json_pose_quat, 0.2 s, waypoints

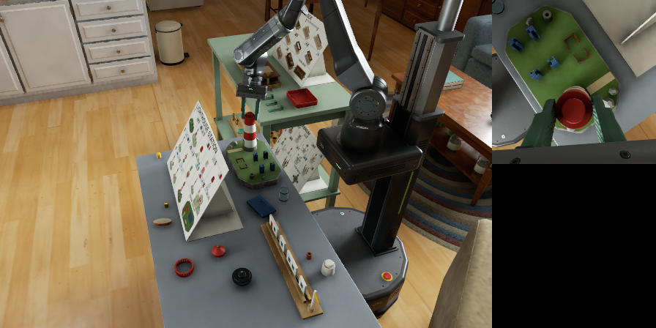R 407 -235 921, 19 32 -93, 87 -50 1, 39. Base. Camera 815 984 1739, -24 -74 -63, -95 31 -1
{"arm": {"position": [0.407, -0.235, 0.921], "rotation": [0.092, -0.850, -0.491, -0.165], "gripper": 0.039}, "base": [0.000, 0.000, 0.000]}

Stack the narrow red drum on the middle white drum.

{"arm": {"position": [0.407, -0.234, 0.920], "rotation": [0.095, -0.851, -0.491, -0.164], "gripper": 0.057}}
